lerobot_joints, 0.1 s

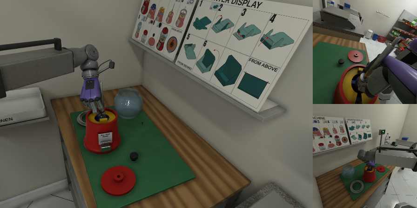R joints -3 87 213 -30 -109 149, 699 -80 178, 20 -19 -96, -82 -57 -5, 17, tips 16 28 122, 23 60 122, 6 62 122, -8 28 64, -17 31 56. Torso joints 706. Base. Camera 203 -587 646, 76 40 -51, 53 -84 12
{"j1.pos": -2.7, "j2.pos": 87.4, "j3.pos": 213.1, "j4.pos": -30.3, "j5.pos": -108.7, "j6.pos": 149.0, "grip.pos": 19, "thumb_x.pos": 15.7, "thumb_y.pos": 28.4, "thumb_z.pos": 121.8, "index_x.pos": 23.3, "index_y.pos": 59.7, "index_z.pos": 122.0, "middle_x.pos": 5.7, "middle_y.pos": 62.1, "middle_z.pos": 122.3, "ring_x.pos": -7.7, "ring_y.pos": 28.3, "ring_z.pos": 64.1, "little_x.pos": -17.1, "little_y.pos": 31.2, "little_z.pos": 56.5, "t1.pos": 706.1, "forward.pos": 0.0, "left.pos": 0.0, "turn_left.pos": 0.0}

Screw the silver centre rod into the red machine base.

{"j1.pos": -2.2, "j2.pos": 87.4, "j3.pos": 224.1, "j4.pos": -28.0, "j5.pos": -111.4, "j6.pos": 153.5, "grip.pos": 3, "thumb_x.pos": 15.3, "thumb_y.pos": 43.8, "thumb_z.pos": 116.8, "index_x.pos": 22.0, "index_y.pos": 53.3, "index_z.pos": 120.3, "middle_x.pos": 6.3, "middle_y.pos": 55.1, "middle_z.pos": 119.9, "ring_x.pos": -7.8, "ring_y.pos": 28.4, "ring_z.pos": 62.9, "little_x.pos": -15.8, "little_y.pos": 30.4, "little_z.pos": 57.8, "t1.pos": 706.0, "forward.pos": -0.1, "left.pos": -0.1, "turn_left.pos": 0.0}
